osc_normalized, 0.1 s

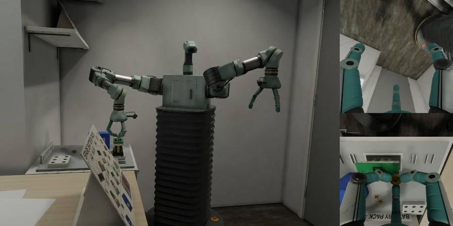R 407 -267 123, 0 0 -100, 100 5 0, 19, tips 0 -19 132, 15 8 132, -15 8 132. L 330 501 333, 0 0 -100, 0 -100 0, 142, tips 0 82 147, 71 -41 147, -71 -41 147. Base. Camera 1740 537 470, -93 -35 -13, -36 93 3

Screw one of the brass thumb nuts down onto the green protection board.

[-0.001, -0.001, -0.007, -0.028, 0.033, 0.000, 0.94, 0.000, 0.000, 0.000, 0.000, 0.000, 0.000, 0.000, 0.000, 0.000, 0.000, 0.000, 0.000, 0.000, 0.000, 0.000, -1.00, 0.000, 0.000, 0.000, 0.000, 0.000, 0.000, 0.000, 0.000, 0.000, 0.000, 0.000, 0.000]
